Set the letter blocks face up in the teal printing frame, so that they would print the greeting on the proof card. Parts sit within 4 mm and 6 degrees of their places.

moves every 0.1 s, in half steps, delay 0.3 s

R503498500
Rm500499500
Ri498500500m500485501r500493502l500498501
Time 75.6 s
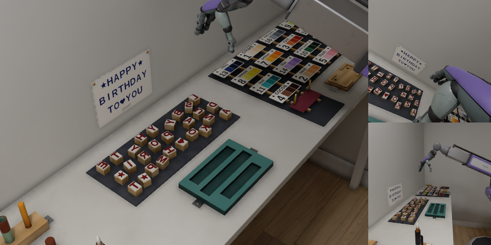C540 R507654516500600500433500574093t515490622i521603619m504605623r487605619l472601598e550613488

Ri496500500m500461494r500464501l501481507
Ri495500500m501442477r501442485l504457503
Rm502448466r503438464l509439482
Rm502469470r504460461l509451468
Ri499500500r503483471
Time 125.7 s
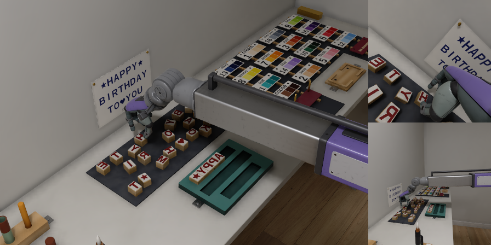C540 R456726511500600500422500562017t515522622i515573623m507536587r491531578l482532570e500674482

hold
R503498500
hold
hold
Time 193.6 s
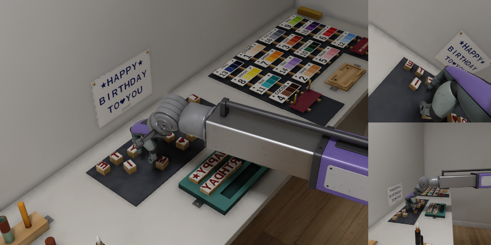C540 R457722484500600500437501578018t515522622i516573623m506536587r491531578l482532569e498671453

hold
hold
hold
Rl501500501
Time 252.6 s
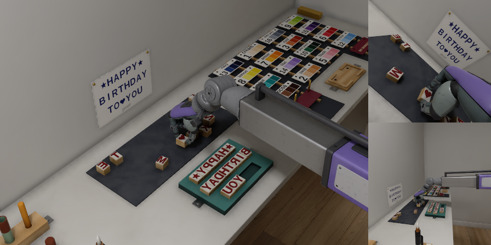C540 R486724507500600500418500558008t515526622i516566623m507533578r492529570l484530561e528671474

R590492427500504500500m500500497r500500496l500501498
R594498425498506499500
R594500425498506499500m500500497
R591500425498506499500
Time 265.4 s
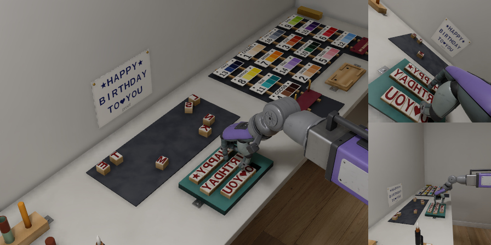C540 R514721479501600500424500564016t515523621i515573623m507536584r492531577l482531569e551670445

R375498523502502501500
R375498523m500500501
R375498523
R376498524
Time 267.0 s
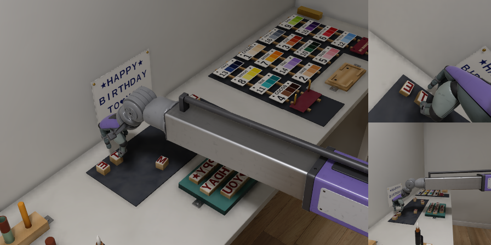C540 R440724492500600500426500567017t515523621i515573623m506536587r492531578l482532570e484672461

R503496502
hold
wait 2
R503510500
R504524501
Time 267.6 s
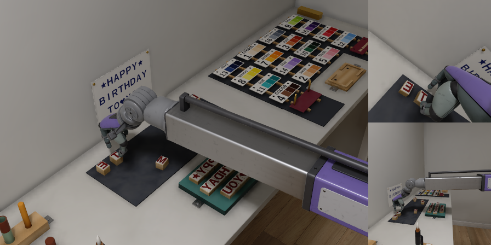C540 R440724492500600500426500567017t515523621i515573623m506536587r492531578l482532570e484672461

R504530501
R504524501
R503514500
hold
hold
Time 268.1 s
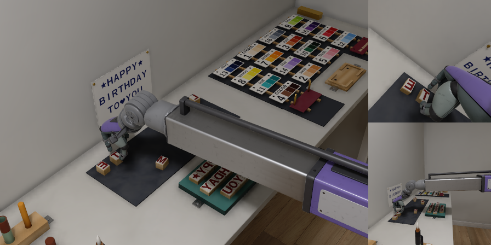C540 R441728492500600500426500567017t515523621i515573623m506536587r492531578l482532570e484677462

hold
Rt499501500i500499500
Rt499504501i500495500
hold
Rt500504501i500495500
Rt501505500i501494500
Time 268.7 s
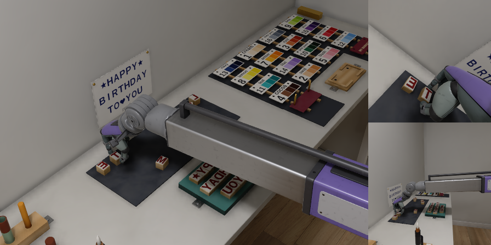C540 R441730492500600500426500567016t515523621i515572623m506536587r492531578l482532570e484677462

Rt501504498
Rt501509497i501491499m500499497r500499496l501499498
Rt501513496i501487498m500498496l502499496
R503496500m500498496r500499496
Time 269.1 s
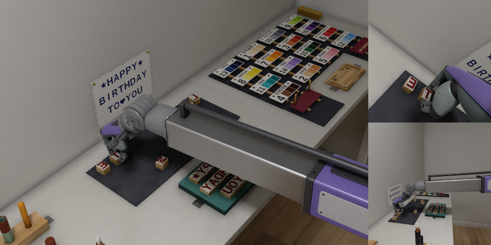C540 R441730492500600500426500567011t515526623i515568623m506536587r492531578l482532570e484677462

R503488500t501515496i502488498m500498496r500499496l502499496
R503478500t501514496m501498496r500499496l501499496
R507460500m501499496r500499496
R517448497m500499496r500499496l501499496
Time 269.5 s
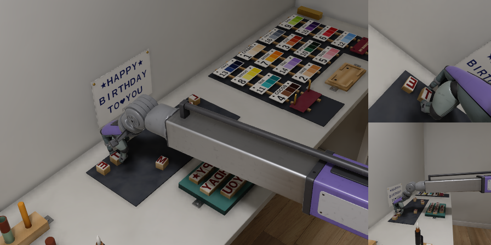C540 R441729492500600500426500567009t515526622i515566623m506535583r492531575l483531566e485677462

R550448496m500499496r500499496l501500496
R583462491m500499496r500499496
R613478488m500499496r500499496
R621490487500498500500m500499496r500499496l500501498
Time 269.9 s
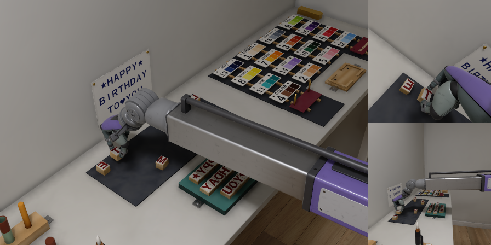C540 R442722492500600500426500567008t515526622i516566623m507533578r492529570l483530562e488670461

R627496489
R627498489498498499500t502514496m500500497r499500497
R625498487498498499500
R625498487
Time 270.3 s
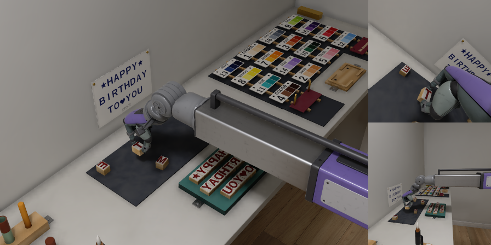C540 R463719490500600501425499567008t515526622i516566623m507532573r492528566l483530558e509668457

R627498486500498500500
R628498487m500500498r500501498l501500500
R627498489498498499500
R625498487
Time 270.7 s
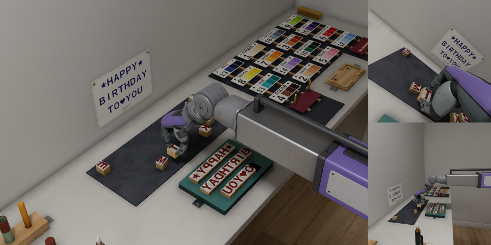C540 R487719488500600500425500566008t515526622i516566623m507532571r492528565l483531557e532668454

R625498487500498497500
R624500486
R611504490500498500500
R596508491
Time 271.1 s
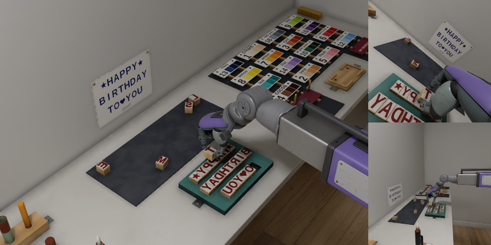C540 R511719485499600500424500565008t515526622i516566623m507532570r492529564l483531557e554668450

R566510494
R541512495
R520508497
hold
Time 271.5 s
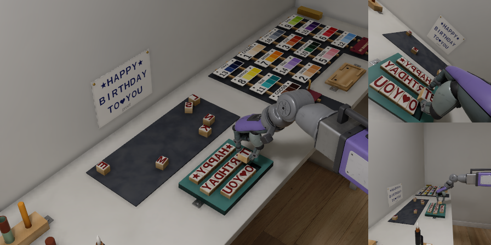C540 R531720483499600500423499564008t515526622i516566623m507532570r492529564l483531557e570669447

hold
hold
hold
hold
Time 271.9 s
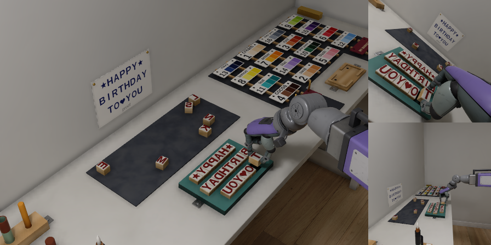C540 R535721482500600500423500564008t515526622i516566623m507532570r492529564l483531557e572670446

R500500500
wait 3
R500510500
R500522500500498500500
R500526500
R500522500
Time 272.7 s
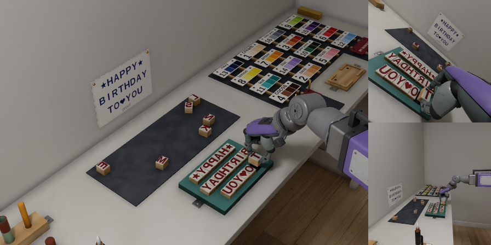C540 R535721482500600500423500564008t515526622i516566623m507532570r492529564l483531557e572671446

R500516500
R500512500
R503506500
R503502500
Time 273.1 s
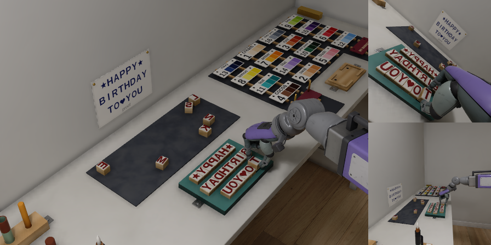C540 R534726483500600500423500564008t515526622i516566623m507532570r492529564l483531557e572674447

hold
hold
R501504498t501507498i500494499r500500499
R501506498t500501500i500501500r500499500l499500500
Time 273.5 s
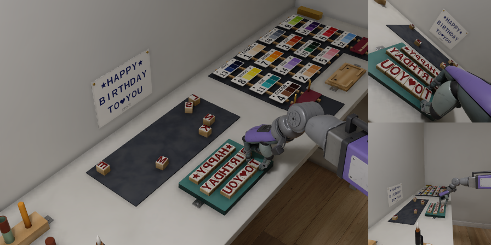C540 R534728483500600500423500564008t515526622i516566623m507532570r492529564l483531557e572675447

R501506498t500499500r499500500l499500500
Rr500501500l501500500
R502500501t500499500i500501500r500501500l501500500
Rt500498500
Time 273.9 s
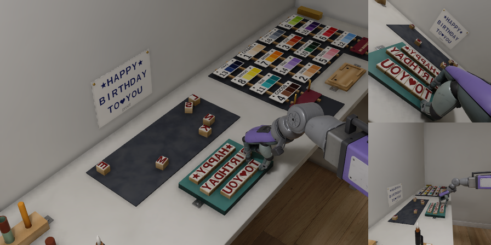C540 R534728482500600500423500564009t515525622i515567623m507532570r492528564l483531556e572676447

R503500500t500494500i500505500m500500501l500500501
R505500496i500506500m500500503r499501504l500499505
R505498496t500494500i500505500m500502510r499501506l500500509
R505496496i500502500m500501507l500500506
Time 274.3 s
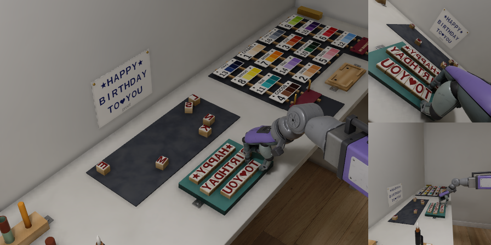C540 R534729483500600500423500564011t515524622i516568623m507532570r492529565l483531556e572676447

R504484498t500501500m499503511r500501503l500502509
R503470500t500503500r500501503
R504450505t500504500m499502507r500501503
R505434516m500501503r500501503
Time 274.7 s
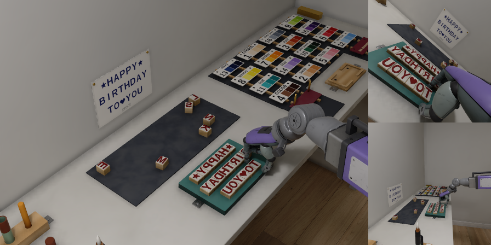C540 R535728482500600500423500564020t515518622i516574623m507533578r491530571l482530563e572675446

R517426542m500501503r500500502l500501502
R528426567r500500502l500501502
R534440582
R531456580
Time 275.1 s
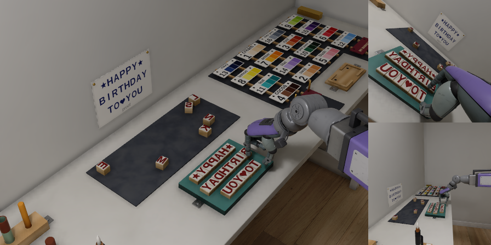C540 R536719484500600500423500564018t515522622i516574623m506535585r492532576l482532569e573666449

R524474562
R518484540
R509492519
R504496505
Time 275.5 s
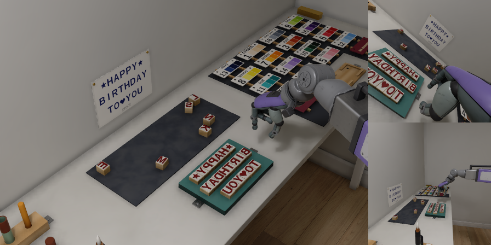C540 R541708498500600499423500563018t515522622i516574623m506536587r492531578l481532570e577659462

hold
hold
hold
hold
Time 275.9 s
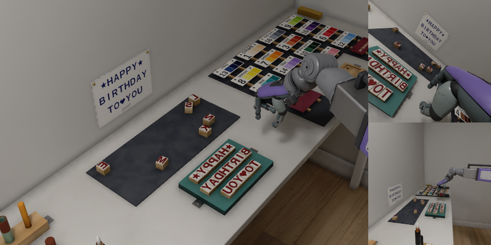C540 R543707502500600500423500564018t515522622i516574623m506536587r492531578l481532570e577658465

hold
hold
hold
hold
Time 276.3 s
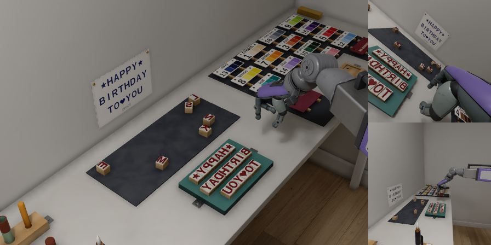C540 R543707502500600500423500564018t515522622i516574623m506536587r492531578l481532570e577658465

hold
hold
hold
hold
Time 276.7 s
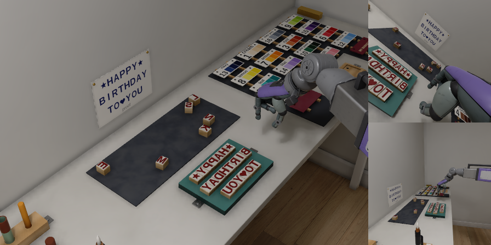C540 R543707502500600500423500564018t515522622i516574623m506536587r492531578l481532570e577658465

done
